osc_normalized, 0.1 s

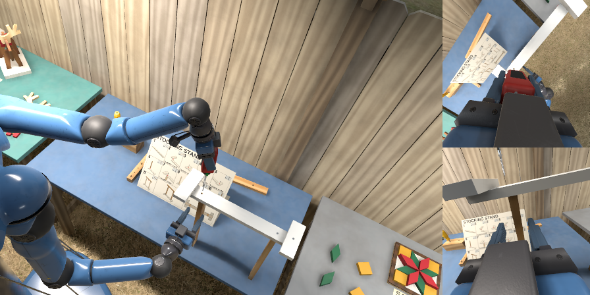R 552 -289 344, 91 41 0, 41 -91 0, 49. L 599 -267 630, 24 -17 -96, -59 -81 -1, 46. Base. Camera 91 -745 1544, 48 42 -77, 78 -61 15

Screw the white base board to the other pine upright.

[0.000, 0.000, 0.000, 0.000, 0.000, 0.000, -0.04, 0.001, -0.002, -0.019, 0.000, 0.000, 0.000, 0.23, 0.000, 0.000, 0.000]
